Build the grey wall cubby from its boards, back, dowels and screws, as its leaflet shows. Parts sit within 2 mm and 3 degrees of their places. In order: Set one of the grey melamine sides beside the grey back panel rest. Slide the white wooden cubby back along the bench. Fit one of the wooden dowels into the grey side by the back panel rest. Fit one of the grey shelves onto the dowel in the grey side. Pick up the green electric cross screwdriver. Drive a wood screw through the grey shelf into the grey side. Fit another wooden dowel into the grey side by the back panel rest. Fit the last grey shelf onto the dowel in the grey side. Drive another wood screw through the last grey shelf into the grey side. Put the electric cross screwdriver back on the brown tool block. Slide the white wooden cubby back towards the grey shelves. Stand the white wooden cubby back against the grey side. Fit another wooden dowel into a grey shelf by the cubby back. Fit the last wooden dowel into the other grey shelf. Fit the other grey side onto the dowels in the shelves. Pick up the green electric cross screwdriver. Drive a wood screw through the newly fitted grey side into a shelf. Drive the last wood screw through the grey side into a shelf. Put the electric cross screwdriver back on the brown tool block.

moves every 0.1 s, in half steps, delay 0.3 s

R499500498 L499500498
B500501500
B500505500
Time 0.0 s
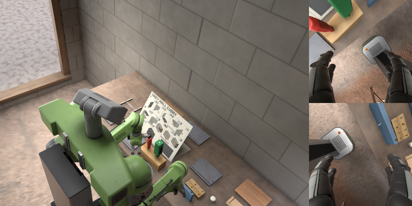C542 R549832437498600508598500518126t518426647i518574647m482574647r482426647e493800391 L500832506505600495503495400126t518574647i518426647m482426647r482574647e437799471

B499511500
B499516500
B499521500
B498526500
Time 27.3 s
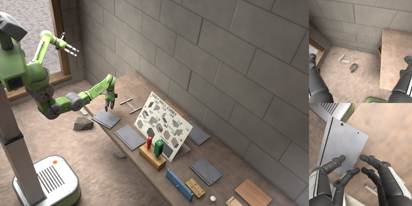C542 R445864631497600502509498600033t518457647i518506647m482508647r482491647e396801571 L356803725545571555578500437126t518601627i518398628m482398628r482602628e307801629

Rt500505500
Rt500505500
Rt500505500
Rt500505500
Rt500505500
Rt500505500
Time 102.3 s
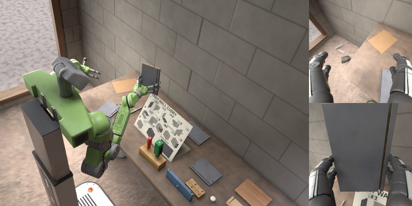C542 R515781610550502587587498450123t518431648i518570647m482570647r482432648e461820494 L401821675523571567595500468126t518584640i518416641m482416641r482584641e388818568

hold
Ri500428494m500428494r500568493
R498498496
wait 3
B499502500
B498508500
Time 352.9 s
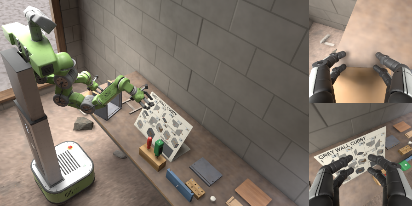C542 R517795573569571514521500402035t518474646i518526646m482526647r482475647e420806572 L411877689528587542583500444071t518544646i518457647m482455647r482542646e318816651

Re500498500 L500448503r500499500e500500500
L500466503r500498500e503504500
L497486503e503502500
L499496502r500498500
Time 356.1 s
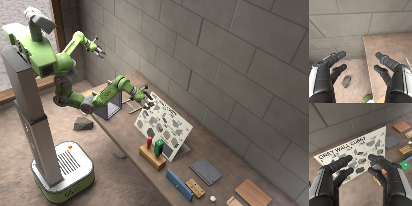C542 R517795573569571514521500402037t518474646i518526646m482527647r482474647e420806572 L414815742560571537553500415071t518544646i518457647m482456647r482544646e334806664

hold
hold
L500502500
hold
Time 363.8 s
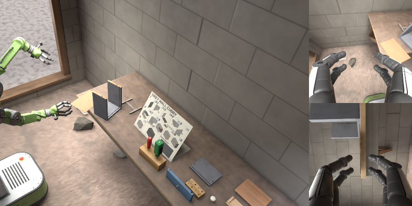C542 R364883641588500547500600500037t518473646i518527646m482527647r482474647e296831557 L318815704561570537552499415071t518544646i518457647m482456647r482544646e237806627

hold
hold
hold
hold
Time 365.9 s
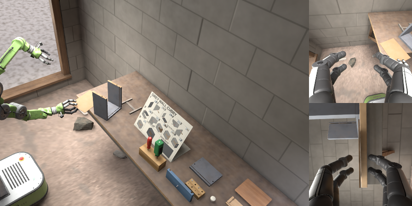C542 R374884648590499543501600500037t518473646i518527646m482527647r482474647e302829569 L318815703561570537552500415071t518544646i518457647m482456647r482544646e237805626

R500498497
R503498497
hold
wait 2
Rt500505500i500496500m500495500r500506500
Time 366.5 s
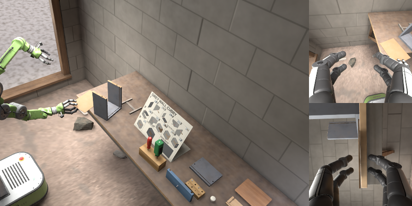C542 R375884648590500544500600500037t518473646i518527646m482527647r482474647e302829569 L318815703561570537552500415071t518544646i518457647m482456647r482544646e237805626

hold
Rt500505500i500496500m500495500
Rt500505500i500496500m500495500r500506500
Rt500505500i500496500m500495500r500506500
Rt500505500i500496500m500495500r500506500
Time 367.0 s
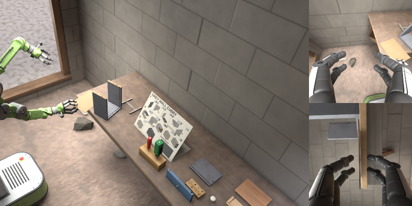C542 R375884648590500543500600500030t518478646i518524646m482523647r482478647e302829569 L318815703561570537552500415071t518544646i518457647m482456647r482544646e237805626

Rt500505500i500496500m500495500r500506500
Rt500505500i500496500m500495500r500506500
Rt500505500i500496500m500495500r500506500
Rt500505500i500496500m500495500r500506500
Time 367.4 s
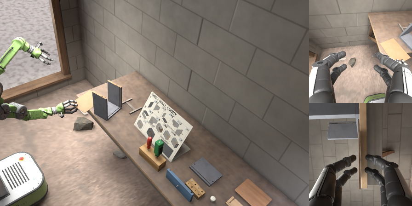C542 R375884648590500543500600500020t518484646i518519646m482518647r482484647e302829569 L318815703561570537552500415071t518544646i518457647m482456647r482544646e237805626

Rt500505500i500496500m500495500r500506500
Rt500505500i500496500m500495500r500501499
Rt500505500i500496500m500494500
Ri500496500m500494500
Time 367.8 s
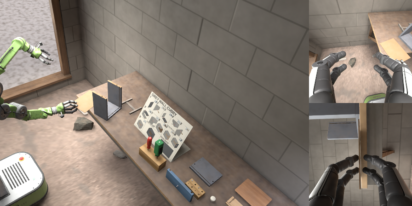C542 R375884648590500544500600500009t518490646i518515646m482512647r482490647e302829569 L318815703561570537552500415071t518544646i518457647m482456647r482544646e237805626

Rt500499500i500496500m500499499
Ri500496500m500500499
Ri500495500
Ri500495500
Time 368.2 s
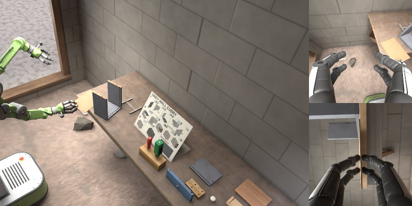C542 R375884648590500544500600500001t518493647i518510646m482509648r482491646e302829569 L318815703561570537552500415071t518544646i518457647m482456647r482544646e237805626

Rt500516492i500482490m500479489r500519490
Rt501529482i500466475m500462474r500537475
Rt501537473i500456460m500454460r500546461
Ri500457462m500455461r500545463
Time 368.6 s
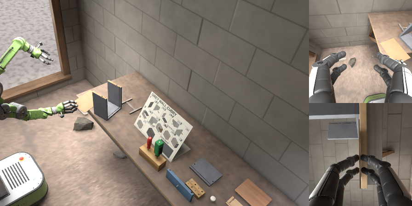C542 R375884648590500543500600500000t518491647i518507647m482508647r482490646e302829569 L318815703561570537552500415071t518544646i518457647m482456647r482544646e237805626

Rr500544463
Rt500534475
hold
hold
R498478499
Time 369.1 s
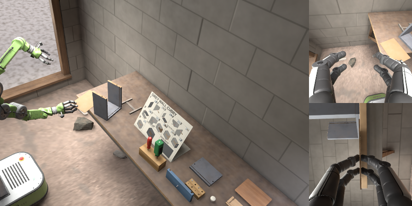C542 R375884648590500544500600500000t518494646i518506645m482505645r482494645e302829569 L318815703561570537552500415071t518544646i518457647m482456647r482544646e237805626

R498458499
R498442499
R500434497
R500422497
R500414497
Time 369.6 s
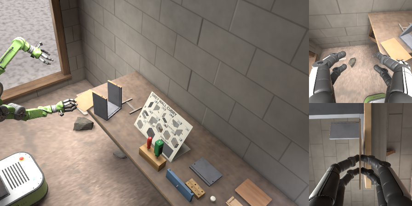C542 R375878648590500544500600500000t518494646i518506645m482505645r482494645e301828566 L318815704561570537552499415071t518544646i518457647m482456647r482544646e237805626

R498398499
R498384499
R498374499
R501370498501502498500
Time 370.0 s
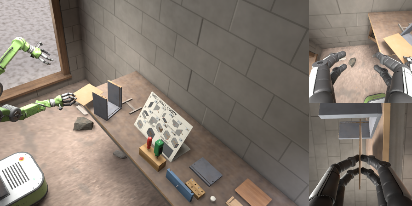C542 R375861648590500544500600500000t518494646i518505645m482505645r482493645e298823558 L318815703561570537552499415071t518544646i518457647m482456647r482544646e237805626

R501372498
R500380497e494484482 Le500498500
R498390499e496504486 Le500496500
R498406499e498508493 Le500496500
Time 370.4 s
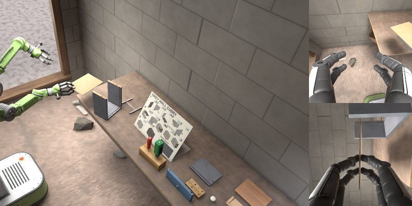C542 R375834648590501543499600500000t518494646i518505645m482505645r482493645e296814550 L318815703561570537552499415071t518544646i518457647m482456647r482544646e237805626

R498442499e500502500
R500482497e502502501
Re502502501
hold
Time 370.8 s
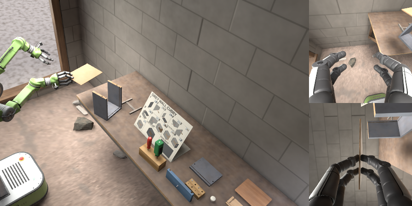C542 R375812648590500543500600500000t518494646i518505645m482505645r482493645e295812547 L318815703561570537552500415071t518544646i518457647m482456647r482544646e237804626

R498498499
B500495500
B501486500
B502475500
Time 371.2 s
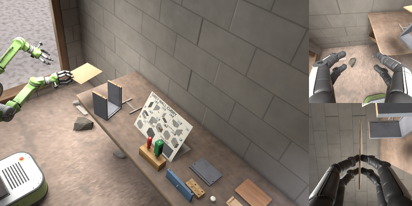C542 R375811648590500543500600500000t518494646i518505645m482505645r482493645e295812547 L318815703561570537552500415071t518544646i518457647m482456647r482544646e237804626

B503465500
B504457500
B505450500
B505444500
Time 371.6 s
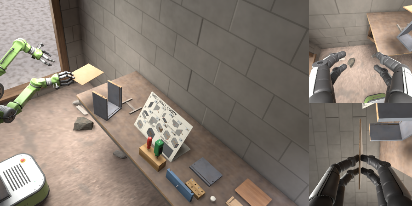C542 R379811644590500543500600500000t518494646i518505645m482505645r482493645e299812543 L322815699561570536552499415071t518544646i518457647m482456647r482544646e241804622

B505440500
B506437500
B506436499
B506437499
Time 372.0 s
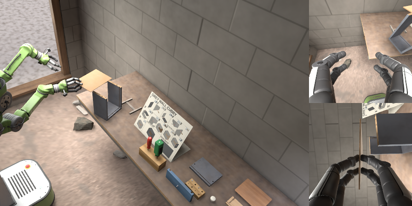C542 R397811627590500543500600500000t518494646i518505645m482505645r482493645e314812529 L340815682561570537552500415071t518544646i518457647m482456647r482544646e256804607

B505439500
B505442500
B505448500
B504455500
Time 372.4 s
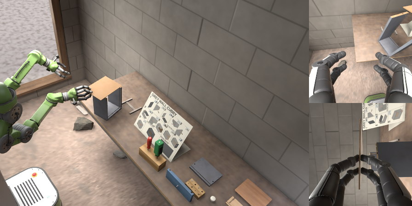C542 R417811607590500543500600500000t518494646i518505645m482505645r482493645e334812510 L361815663561570537552500414071t518544646i518457647m482456647r482544646e277804588

B503463500
B502473500
B502483500
B501492500
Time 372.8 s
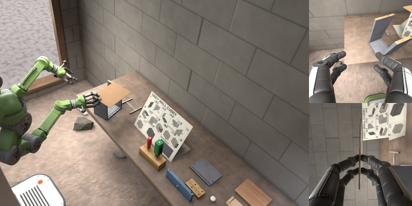C542 R434811592590500543500600500000t518494646i518505645m482505645r482493645e351812493 L377815647561570537552500415071t518544646i518457647m482456647r482544646e294804572

hold
hold
hold
hold
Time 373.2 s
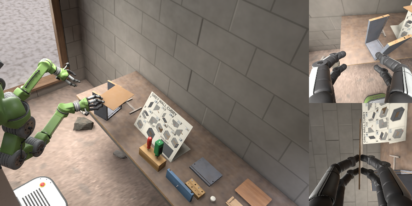C542 R438811588590500543500600500000t518494646i518505645m482505645r482493645e358812488 L381815643561570537552500415071t518544646i518457647m482456647r482544646e300804566

hold
hold
hold
hold
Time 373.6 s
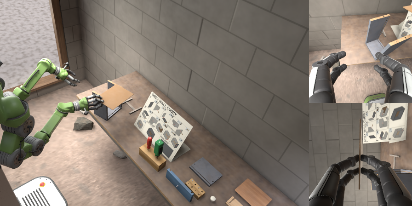C542 R437811588590500543500600500000t518494646i518505645m482505645r482493645e357812488 L381815644561570537552499415071t518544646i518457647m482456647r482544646e300804566

R503474508514496523500t499534476i501457462m501456462r501543464e503494508 Lt500502500i500498500m500498500r500502500
R510450519527492548500e510486519 Lt500508500i500492500m500492500r500508500
R512438523534492559500e516484533 Lt500513500i500487500m500487500r500513500e502500501
R512438523534496561500e521482542 Lt500516500i500483500m500483500r500517500
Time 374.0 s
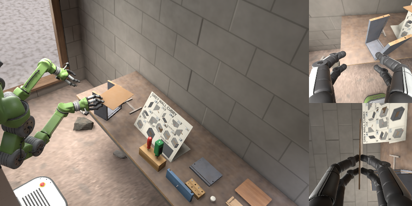C542 R438811588590502543498600501000t518494646i518505645m482505645r482493645e357812488 L381815644561570537552500415071t518544646i518457647m482456647r482544646e300804566

R510440525534500561500e531482556 Lt500517500i500482499m500482499r500518500e502500501
R510442525534502561500e539480565 Lt500515501i500481500m500482500r500518500e502498501
R509440523533506563500e544470568 Lt500518497i500482497m500482497r500518497
R510444522533512563500e549458569 Lt501514496i500485495m500485495r500515495
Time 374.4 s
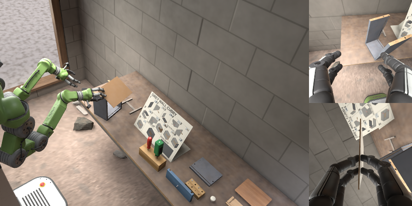C542 R441799594582528550456586525000t518494646i518505645m482505645r482493645e361809494 L381815644561570537552500415101t518559647i518442647m482442647r482558647e300805566

R510446522531518562500e550450567 Lt501512494
R510448519530520560500e550444562 Lt500506497
R511452518528524559500 Lt500502499
R511454518527530558500
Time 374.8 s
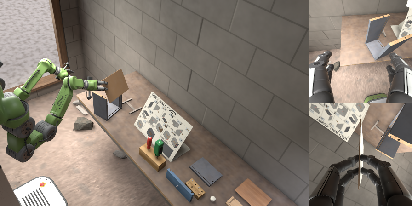C542 R443788600567550554426548547000t518494646i518505645m482505645r482493645e370802508 L381815644561570537552500415126t518579644i518421644m482421644r482579644e300805566

R510456516524534555500
R508460515524536552500 Lt500499500
R508464515523540549500
R507468514522544548500
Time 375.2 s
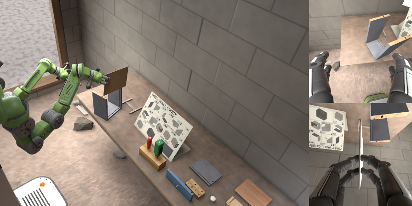C542 R445778604553566554427503568000t518494646i518505645m482505645r482493645e379788519 L381815644561570537552500415126t518583642i518418642m482418642r482582642e300804566

R508470512519546545500
R506472511519548543500
R504476511518552540500e520458526
R504480511518554537500e520470528 Le502500501
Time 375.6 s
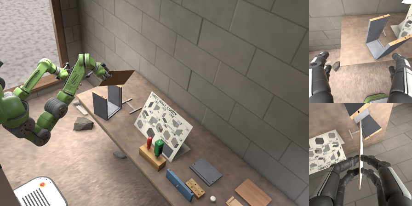C542 R447771608542576550457468585000t518494646i518505645m482505645r482493645e385772525 L381815644561570537552500415126t518582642i518418642m482418642r482582642e300804566

R504482511518554534500
R503486508518554531500e516478524
R503488508518554529500e513482525 Le503506503
R503490508516554527500e510480522 L502498494e503506503
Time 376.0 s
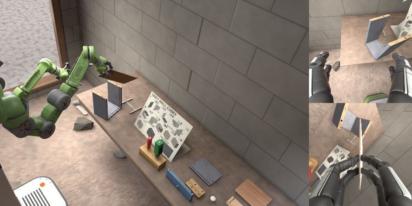C542 R448767611537582544504451587000t518494646i518505645m482505645r482493645e389762531 L381815644561570537552500415126t518582642i518418642m482418642r482582642e299804566

R502492507517554526500e507480519 L515492476501498498500e507508498
R500496506517554523500e506488518 L530490457503498500500e508514491
R500496506519554521500 L540488442504496498500
R499496507519552521500 L544486437507496495500
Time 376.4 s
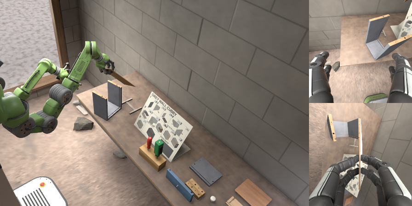C542 R449765614535585539549448570000t518494646i518505645m482505645r482493645e392756535 L382815643561570537552500415126t518582642i518418642m482418642r482582642e300805566

R499498507517550520500 L545486436507498492500
R499498507517548517500 L545488436509498489500
R498500509520546517500 L542492439512496486500
R498502509520544517500 L538492441512496484500
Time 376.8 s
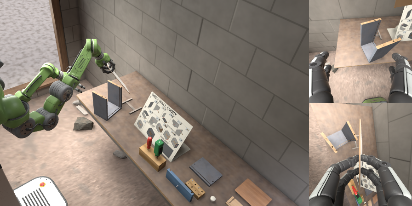C542 R450765616536586535580452537000t518494646i518505645m482505645r482493645e392752538 L391812631561567541555502416126t518582642i518418642m482418642r482582642e300808563

R498502509518540519500 L536494444513498479500
R498502509517538517500 L533496447516498479500
R498500511517536517500 L529498448517498478500
R498502511517532517500 L528496450515498476500
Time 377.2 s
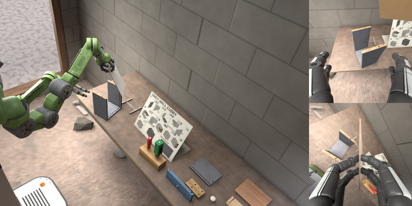C542 R449766618536587534592462501000t518494646i518505645m482505645r482493645e391749539 L400810619567557548557503418126t518582642i518418642m482418642r482582642e298811558

R496502510516528519500 L525496450515498476500
R496500510516526519500 L522496450515498476500
R498500511514524520500 L520496449514498478500
R497500513513520522500e509486502 L520494449513496479500e508546499
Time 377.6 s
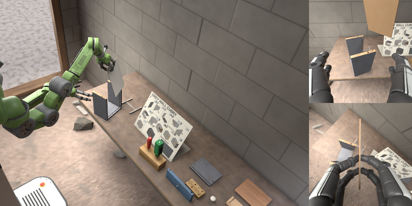C542 R449767621533588536593477472000t518494646i518505645m482505645r482493645e392745539 L407809608574539556559502420126t518582642i518418642m482418642r482582642e294816555

R498500514511516520500e530540529 L520492449513496482500e513534501
R499504513510514519500 L520490449512496484500
R499514507505510512500 L518492449510496485500
R496514502503504505500 L515490452508496488500
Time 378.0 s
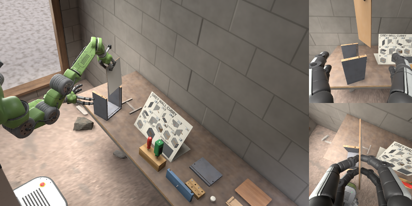C542 R449767625525589539589495455000t518494646i518505645m482505645r482493645e394742540 L412807597577521561562501421126t518582642i518418642m482418642r482582642e293823554

R496510499 L506492468504496493500
R497500497502500501500 L501496487
hold
hold
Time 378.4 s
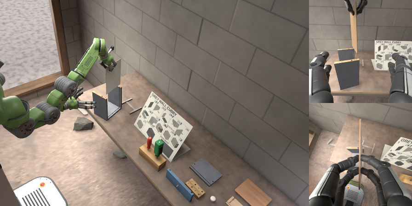C542 R449770627520589541586504450000t518494646i518505645m482505645r482493645e397748543 L416805588576510564564500423126t518582642i518418642m482418642r482582642e296826553

hold
L498498499
R498498496
hold
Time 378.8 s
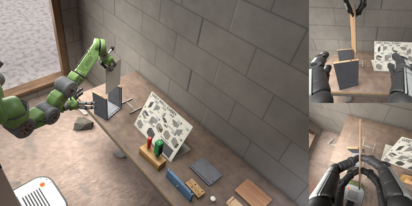C542 R449770627519589541586505450000t518494646i518505645m482505645r482493645e397748543 L416805587576509565565500424126t518582642i518418642m482418642r482582642e296826553

hold
hold
R497498497
L498498499
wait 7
R495506493500502500500 Le497486500
R492512491501504498500
R492516491501506498500
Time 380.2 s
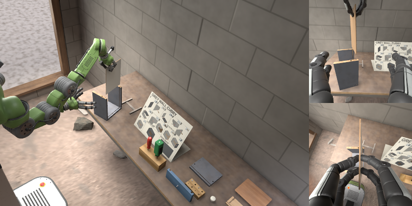C542 R449770627519589541586504450000t518494646i518505645m482505645r482493645e397748543 L416805587576509565565500424126t518582642i518418642m482418642r482582642e296826553

R494516492
R495508496500502500500
hold
hold
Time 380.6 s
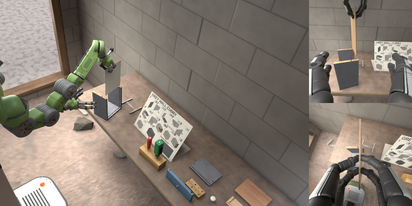C542 R448773626521589541585504447000t518494646i518505645m482505645r482493645e396752542 L416805587576509565565500424126t518582642i518418642m482418642r482582642e296824553

hold
hold
hold
hold
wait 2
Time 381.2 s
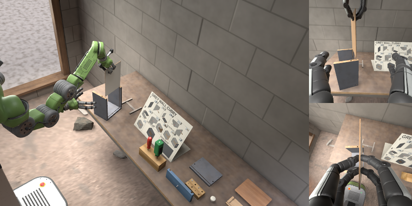C542 R448774625521589541584504447000t518494646i518505645m482505645r482493645e396753542 L416805587576509565565500424126t518582642i518418642m482418642r482582642e296824553

R498502499
R497506500
R498508499
R498506499
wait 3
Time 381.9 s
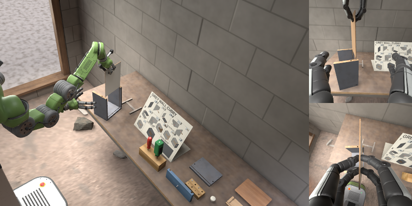C542 R448776626521589541584504447000t518494646i518505645m482505645r482493645e396754542 L416805587576509565565500424126t518582642i518418642m482418642r482582642e296824553

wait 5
R500500497
R500502497503500500500
R498504496
R495504493503500500500
R494504492503500497500
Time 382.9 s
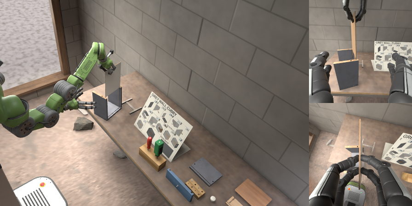C542 R448776626521589541584504447000t518494646i518505645m482505645r482493645e396754542 L416805587576509565565500424126t518582642i518418642m482418642r482582642e296824553

R494504492503500497500
R494506492504500498500t501534476
R495508493
R498510496
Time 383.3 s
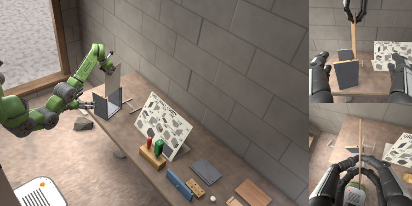C542 R447777625522588543584505447000t518494646i518505645m482505645r482493645e395757541 L416805587576509565565500424126t518582642i518418642m482418642r482582642e296824553

hold
hold
R498510499
hold
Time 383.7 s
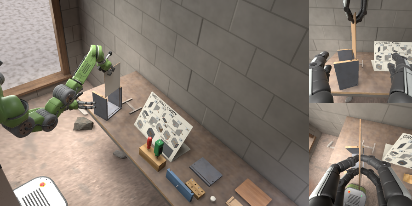C542 R447777624523587545585505447000t518494646i518505645m482505645r482493645e395760540 L416805587576509565565500424126t518582642i518418642m482418642r482582642e296824553

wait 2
R498510499500500500500
R500508500
R500504503497500500500
R502500504496500502500
R502498507496500502500
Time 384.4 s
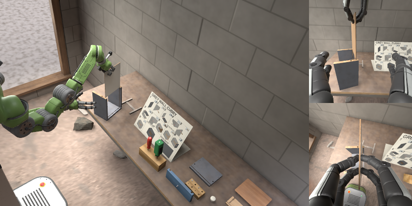C542 R447777624523586545585505447000t518494646i518505645m482505645r482493645e395760540 L416805587576509565565500424126t518582642i518418642m482418642r482582642e296824553

R502494504
R500494503500500500500
R500494503
hold
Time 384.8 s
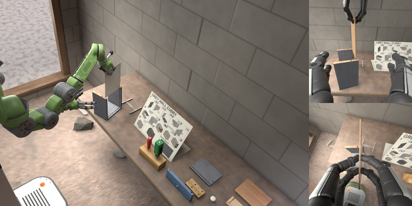C542 R448777626522588542585504447000t518494646i518505645m482505645r482493645e396757541 L416805587576509565565500424126t518582642i518418642m482418642r482582642e296825553

R498498499
hold
hold
hold
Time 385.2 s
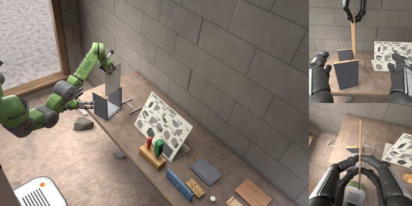C542 R448776626522588541584504447000t518494646i518505645m482505645r482493645e396755542 L416805587576509565565500424126t518582642i518418642m482418642r482582642e296824553

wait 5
R497500497
R497502495504500498500
R495504493
hold
R495502496503500497500
R494506495
R495508493504500498500
